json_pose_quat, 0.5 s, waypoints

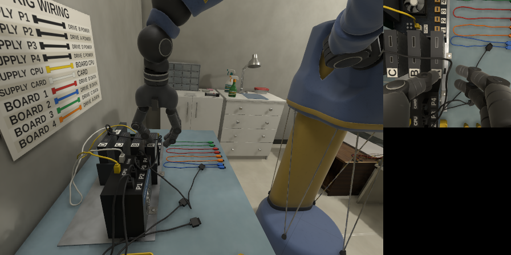R 313 -956 979, -17 0 -99, 0 100 0, 30, tips 0 -27 177, 15 26 179, -15 26 178. Base. Camera 787 -902 1231, -91 9 -41, 7 100 7
{"arm": {"position": [0.313, -0.956, 0.979], "rotation": [0.085, -0.002, -0.996, 0.001], "gripper": 0.030, "thumb": [0.000, -0.027, 0.177], "index": [0.015, 0.026, 0.179], "middle": [-0.015, 0.026, 0.178]}, "base": [0.000, 0.000, 0.000]}

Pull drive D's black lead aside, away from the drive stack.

{"arm": {"position": [0.312, -0.955, 0.978], "rotation": [0.085, -0.002, -0.996, 0.002], "gripper": 0.020, "thumb": [0.000, -0.022, 0.177], "index": [0.015, 0.020, 0.179], "middle": [-0.015, 0.021, 0.178]}}
